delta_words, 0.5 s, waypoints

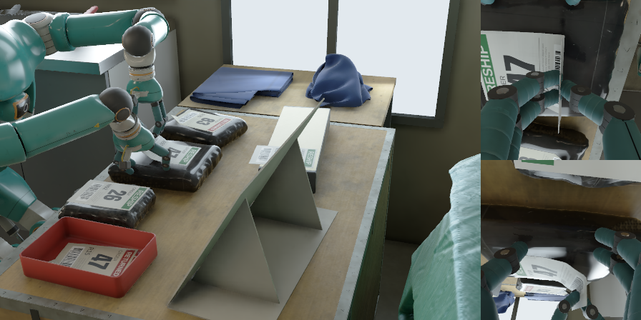R -235 648 1267, 13 85 50, -98 6 16, 70, tips 0 -44 145, 12 43 146, -12 43 146. L -242 611 1367, 1 100 -1, -95 1 31, 0, tips 0 6 145, 12 -6 146, -12 -6 146. Base. Camera 713, -1 45 89, 100 3 0

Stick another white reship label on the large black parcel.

R left 1 down 21 away 1 tipnear 1 tipleft 1 open 3t500499501i500494500m500508502 L down 19 tipaway 2 tipleft 8t500488493i500509496m500509495 B500500500
